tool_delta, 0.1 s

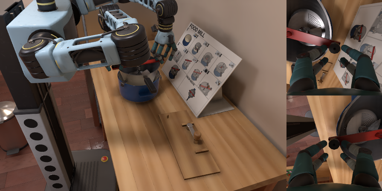R -124 497 850, 0 100 1, 99 0 14, 34, tips 19 -25 131, 19 25 131, -19 24 131, -19 -24 131. L 92 498 919, 0 100 1, 83 -1 56, 33, tips 19 24 131, 19 -25 131, -19 -24 131, -19 24 131. Base. Camera 680, 0 61 79, 100 0 0

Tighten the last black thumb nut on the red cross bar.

R504512500500500420499t500500500i500499500m500500500r500500500 L504511500500500425500t500501500i500500500m500500500r500499500 B500500500
